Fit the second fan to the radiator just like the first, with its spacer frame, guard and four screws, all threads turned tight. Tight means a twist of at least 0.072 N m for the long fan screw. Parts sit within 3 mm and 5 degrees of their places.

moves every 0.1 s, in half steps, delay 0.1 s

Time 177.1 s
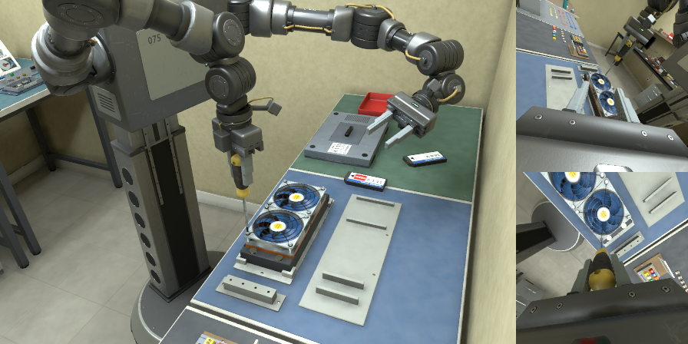C533 R482626440500600500570500428033e436522414 L558621467418527450443472577046e571581552

R501500502500384500500
R498504501500424500500
R498508501500474500500
R500508500500542500500e504506501
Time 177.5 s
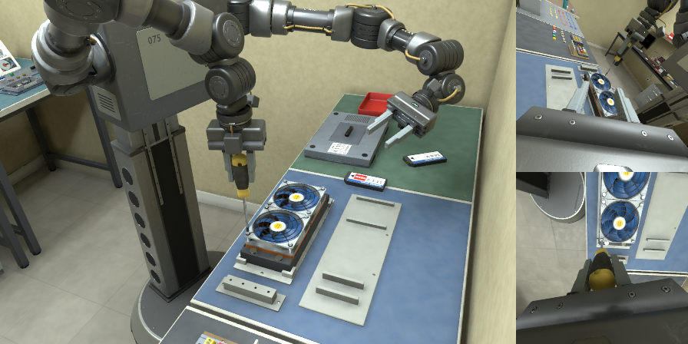C533 R482626440501600500599499486033e436520415 L558621467418527450443472577046e571581552

R500504500500592500500e503508497
R500502500500620500500
R499502498502626499500
R499502498502628499500e497514486
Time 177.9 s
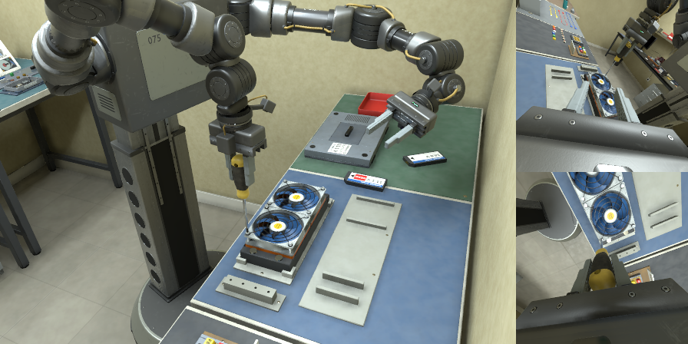C533 R482627440500600499573500431033e437521414 L558621467418527450443472577046e571581552

R497502499502626499500
R498502501500626500500
R498502501500628500500e499514492
R498502501500628500500
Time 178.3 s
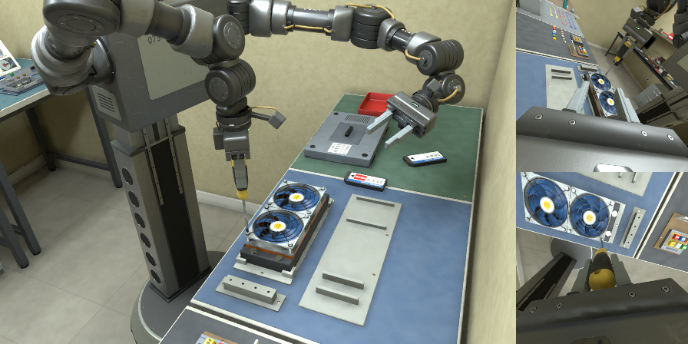C533 R481627440500600500495500400033e436524412 L558621467418527450443472577046e571581552

R498502501500628500500
R498502501500628500500e501514491
R498502501502628499500
R498502501502628499500e499512492
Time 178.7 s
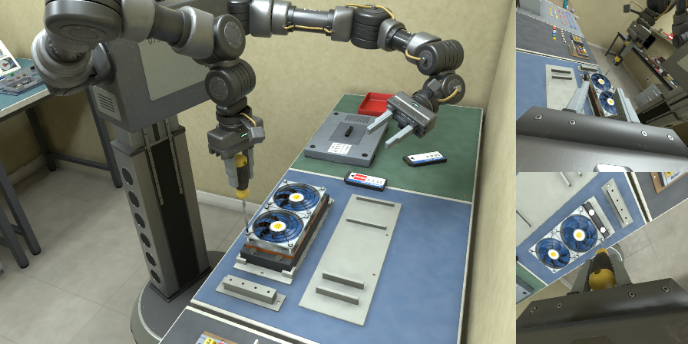C533 R481627440500600500421500439033e436527410 L558621467418527450443472577046e571581552

R499502503500628500500
R501502502500626500500
R501502502502626499500e502514493
R500502500502626499500
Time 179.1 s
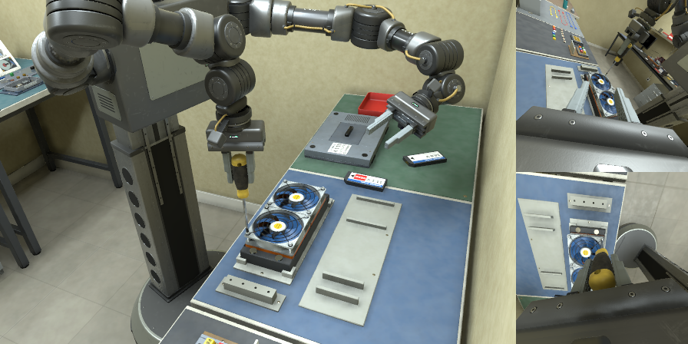C533 R481627440500600499403500522033e436529409 L558621467418527450443472577046e571581552

R500502500502626499500
R500502500502626499500e500514494
R500502500502628499500
R501502502500628500500
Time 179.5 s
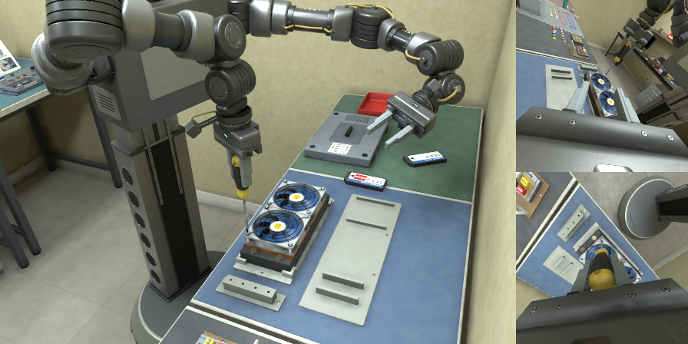C533 R481627440500600500454500589033e436532407 L558622467418527450443472577046e571581552

R501502502500620500500e502514495
R500502500500576500500
R500502500502532499500
hold
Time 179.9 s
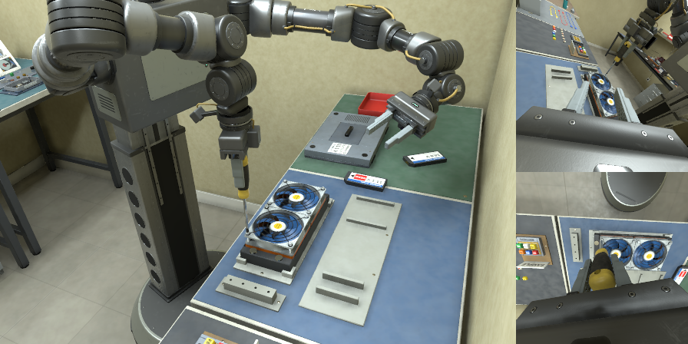C533 R482627440500600500519500598033e436533406 L558621467418527450443472577046e571581552

hold
R500502500500500500500
R500500500
R500496500500502500500
R498492501500476500500
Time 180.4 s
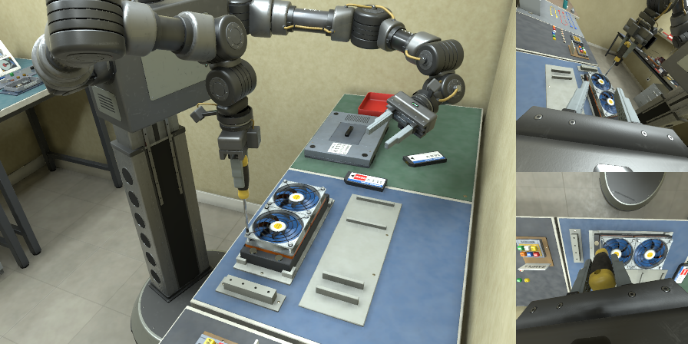C533 R482627440500600500520500598033e436534406 L558621467418527450443472577046e571581552

R498494501499428498500
R498496501500390500500e498486507
R498498501500378500500
R500498500500376500500e499482509
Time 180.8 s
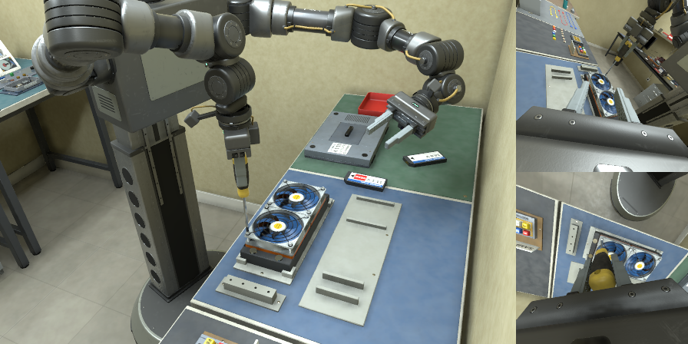C533 R481626440500600500479500598033e436532407 L558621467418527450443472577046e571581552

R499500498498374501500
R499500498498372501500
R500500500500376500500e500488506
R500500500500374500500
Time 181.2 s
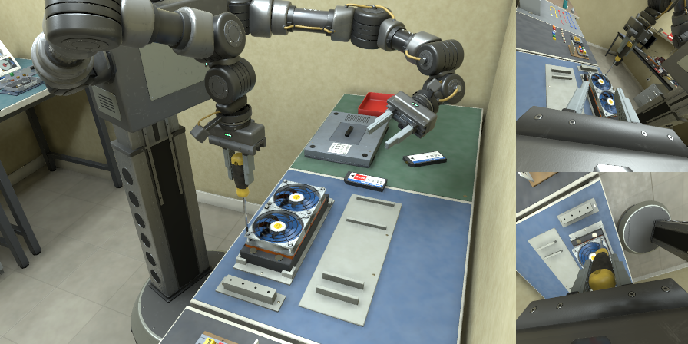C533 R481626440500600500412500548033e436530408 L558621467418527450443472577046e571581552

R500498500500376500500
R499498498500374500500e499488509
R500498500500372500500
R500498500500372500500
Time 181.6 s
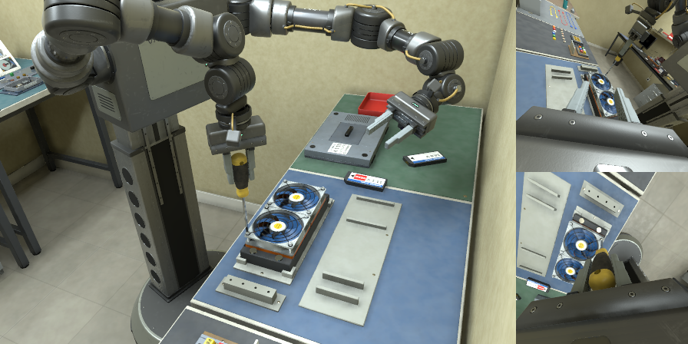C533 R481626440500600500407500464033e436527409 L558622467418527450443472577046e571581552

R500500500500372500500e502486510
R500500500500374500500
R500500500500374500500
R500498500500376500500
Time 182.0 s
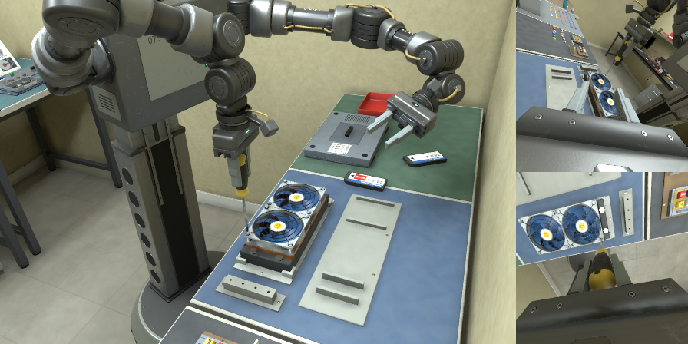C533 R481626440500600500469500405033e436525411 L558621467418527450443472577046e571581552

R502498499500376500500e500484511
R500500500500374500500
R500500500498372501500
R501498502498374501500e503486514
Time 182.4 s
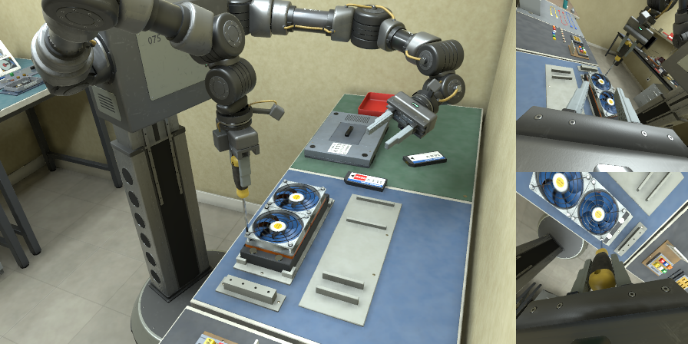C533 R482626440500600500552500415033e436522413 L558622467418527450443472577046e571581552

R501498502500376500500
R501502502500400500500
R500508500500446500500
R499508498500510500500e504502501
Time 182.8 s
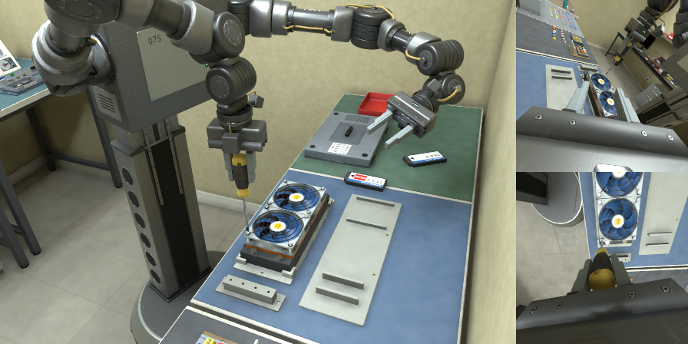C533 R482626440500600500598500480033e436520415 L558621467418527450443472577046e571581552

R499504498500570500500e501506496
R499502498500610500500
R500502500500624500500
R497504499499626498500e498512488
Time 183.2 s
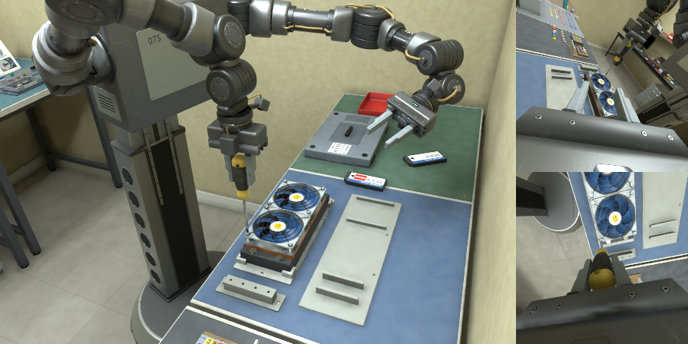C533 R482627440500600500586500448033e437522414 L558622467418527450443472577046e571581552

R497504499499626498500
R497504499501628497500
R499504498502628499500e498514490
R500504500502628499500
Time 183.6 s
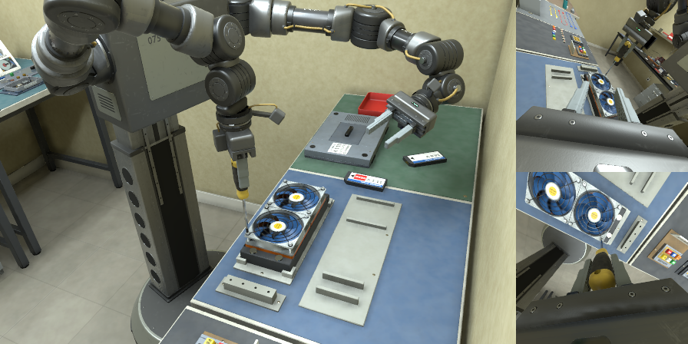C533 R481627440500600500516500401033e436524412 L558621467418527450443472577046e571581552

R498504501500628500500
R498504501500628500500
R498504501502626499500e499514492
R498504501502626499500
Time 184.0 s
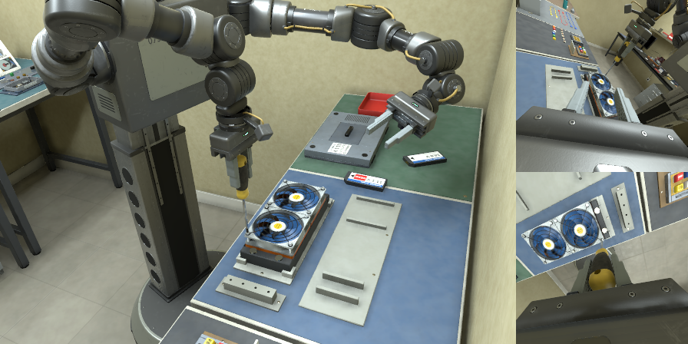C533 R481627440500600500435500424033e436527410 L558621467418527450443472577046e571581552

R499504503500628500500
R501504502500628500500
R500504500502626499500e502512493
R500504500502628499500
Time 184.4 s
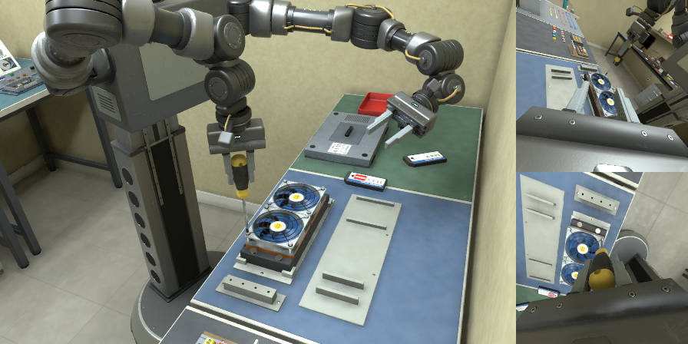C533 R481627440500600499400500500033e436529409 L558621467418527450443472577046e571581552

R500504500502628499500
R501504502502628499500
R500504500502628499500e500514494
R500504500500628500500
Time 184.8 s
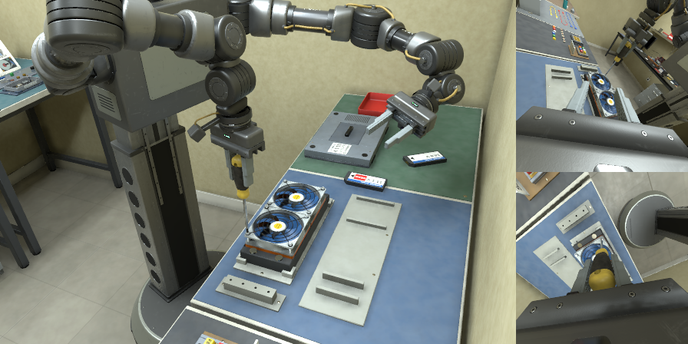C533 R481627440500600500436500577033e436532407 L558621467418527450443472577046e571581552

R500504500500630500500
R500504500500600500500
R500502500502556499500
hold
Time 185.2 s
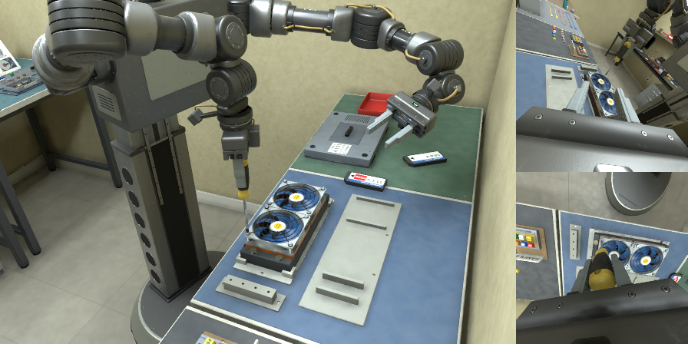C533 R482627440500600500512500599033e436534406 L558621467418527450443472577046e571581552

hold
hold
R500498500500502500500
R500494500500496500500
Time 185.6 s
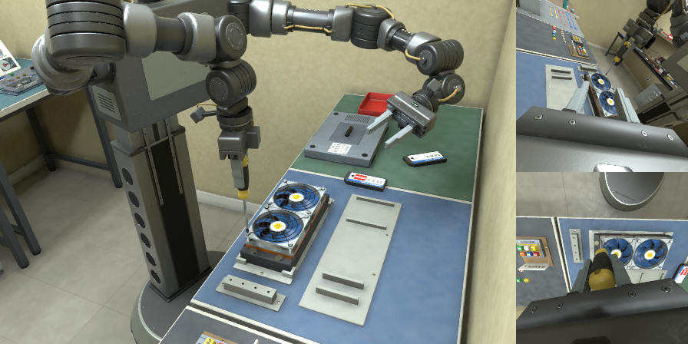C533 R481627440500600500520500598033e436534406 L558621467418527450443472577046e571581552

R498492501500458500500e498486507
R498496501500414500500e498482507
R498498501500388500500
R500498500500384500500
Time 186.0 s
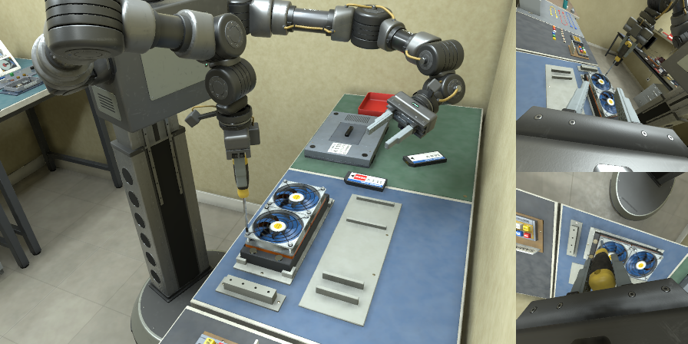C533 R481626440500600500482500598033e436532407 L558621467418527450443472577046e571581552

R499500498500384500500e498488507
R497500499500384500500
R498500501500382500500
R500498500497384499500e501486508
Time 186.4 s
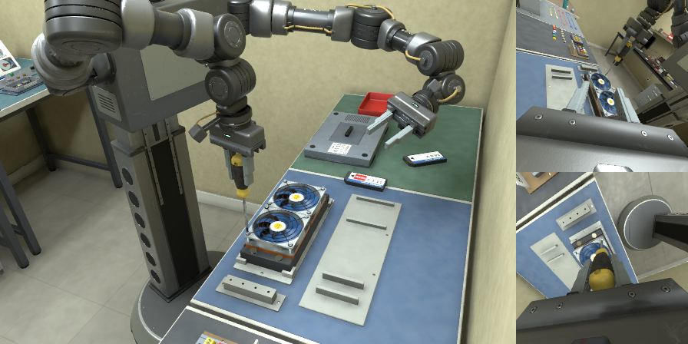C533 R481626440500600500417500555033e436530408 L558622467418527450443472577046e571581552

R500498500497386499500
R500498500500384500500
R499500498501384502500e500490506
R499500498500384500500
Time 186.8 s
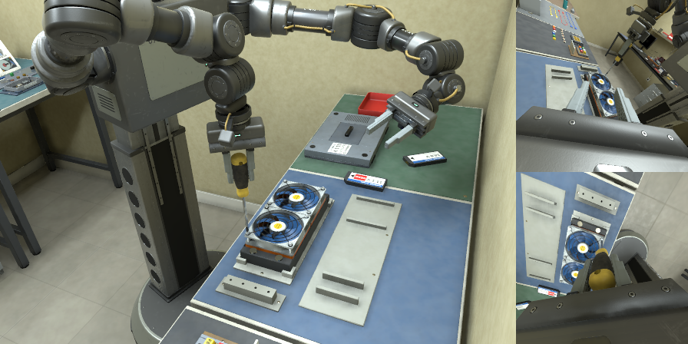C533 R481626440500600500402500479033e436528409 L558621467418527450443472577046e571581552

R500498500500382500500
R500498500500382500500e502486510
R502500499500384500500
R500500500500392500500
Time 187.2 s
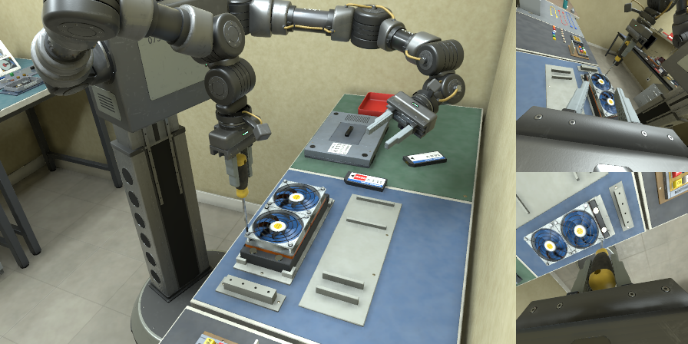C533 R481626440500600500448500415033e436526410 L558621467418527450443472577046e571581552

R500504500500428500500
R500508500500472500500
R500508500500512500500
R498504501500538500500
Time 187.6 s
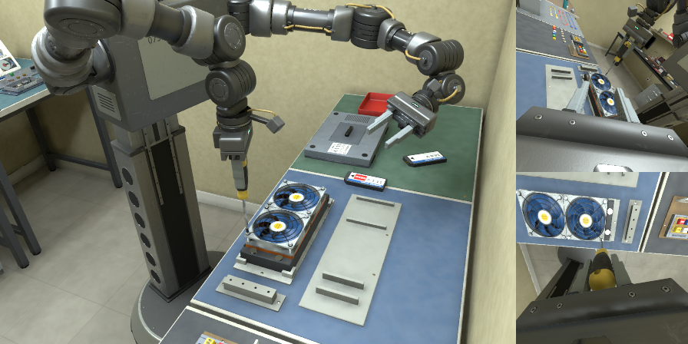C533 R481627440500600500486500401033e436525411 L558621467418527450443472577046e571581552

R498504501500574500500e499506496
R498504501500606500500
R498504501502624499500
R498504501502628499500e499514492
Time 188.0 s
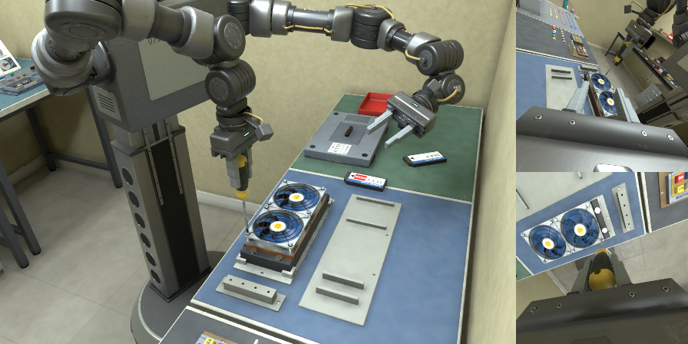C533 R481627440500600500436500423033e436526411 L558622467418527450443472577046e571581552

R500504500502628499500
R500504500500628500500
R501504502500628500500
R500504500502630499500e502512493
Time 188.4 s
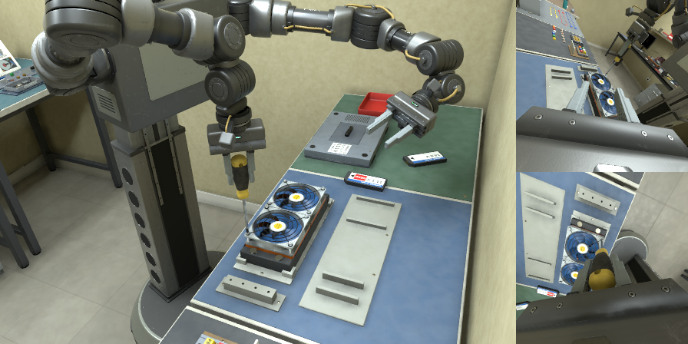C533 R481627440500600500400500499033e436529409 L558621467418527450443472577046e571581552

R500504500502630499500
R500504500502630499500
R501504502500630500500
R501504502500624500500e502514495
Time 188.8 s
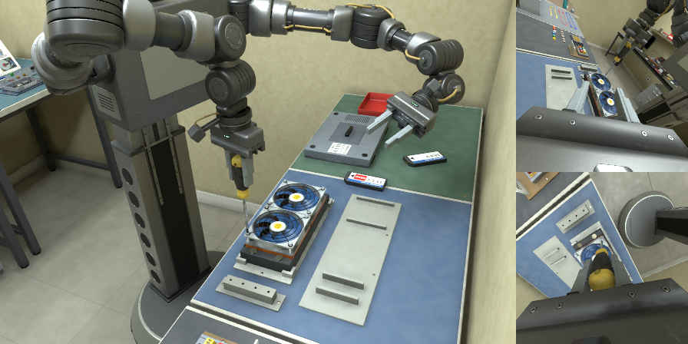C533 R481627440500600500435500576033e436531407 L558621467418527450443472577046e571581552

R500504500500598500500
R500500500500500500500
hold
hold
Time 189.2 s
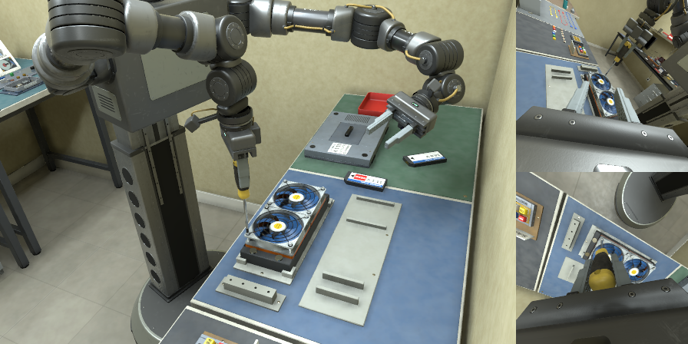C533 R482627440500600499464500593033e436533407 L558621467418527450443472577046e571581552

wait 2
R500500500500502500500
R500498500500506500500
R500496500500512500500
R500492500
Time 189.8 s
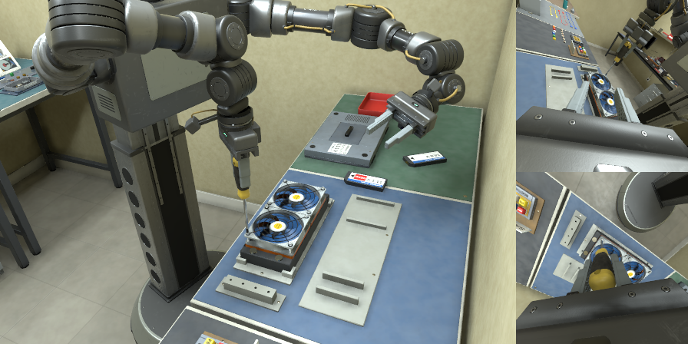C533 R482627440500600500464500593033e437533407 L558621467418527450443472577046e571581552

R500488500500496500500
R500486500500454500500
R501488497500410500500e493482505
R506492494500382500500e496482508
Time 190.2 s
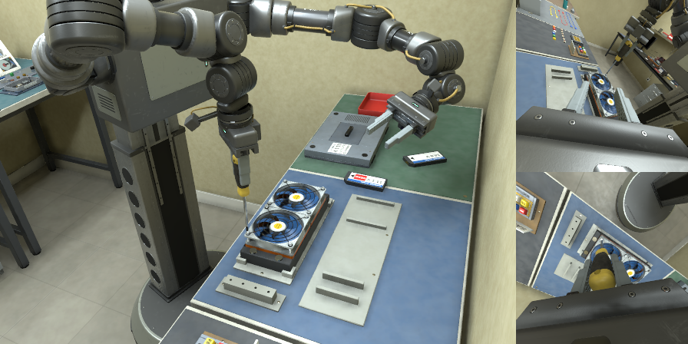C533 R482625440500600500457500590033e436532407 L558621467418527450443472577046e571581552

R512494491500378500500e502484510
R518494491500376500500e504486511
R522494490500376500500e507484514
R523496487500376500500e510486516
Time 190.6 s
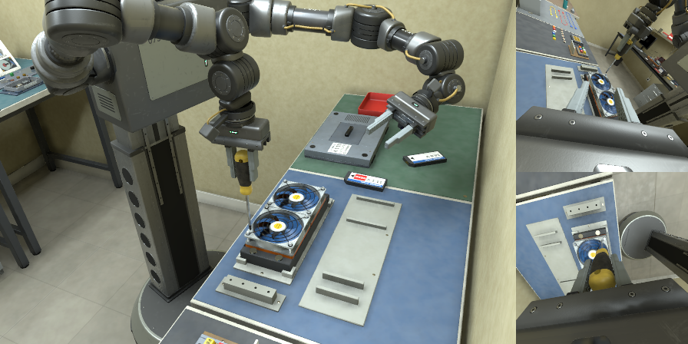C533 R484624439500600500405500530033e436528409 L558621467418527450443472577046e571581552

R527496486500376500500e512486517
R529496485500376500500e513486519
R531498485500378500500e516486522
R533498486500376500500e517486524
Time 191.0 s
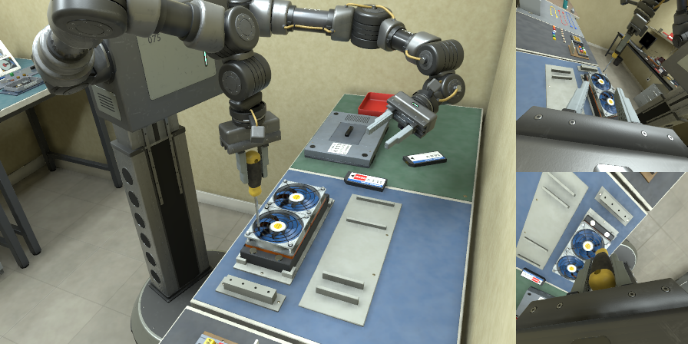C533 R489623436500600500415500448033e438525412 L558621467418527450443472577046e571581552

R532498484497376499500e518486525
R531496485499374498500e518486527
R531498486500376500500
R529498487500378500500e519500518
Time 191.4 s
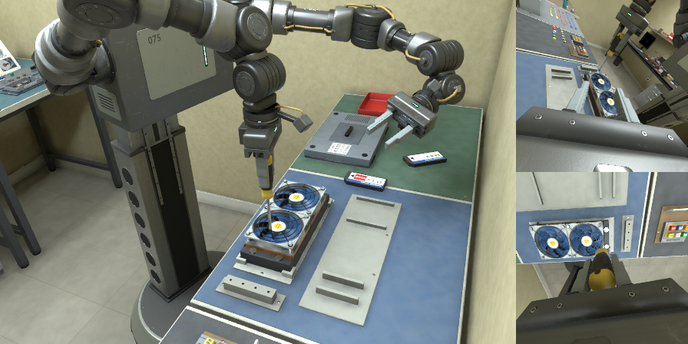C533 R496623433500600500484500401033e442523418 L558622467418527450443472577046e571581552

R529500487500376500500e520504514
R527502486500374500500e517512505
R524502489498374501500e516514503
R518504491498376501500e512512504
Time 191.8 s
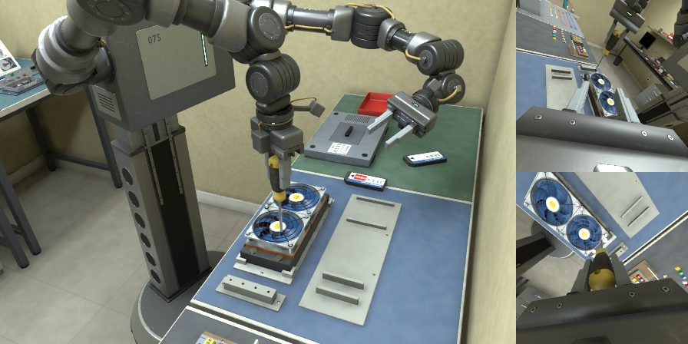C533 R502623430500600500563500422033e446523421 L558621467418527450443472577046e571581552

R515504495500376500500e510510505
R511504496500378500500e509504507
R508506497500384500500
R504502499500424500500
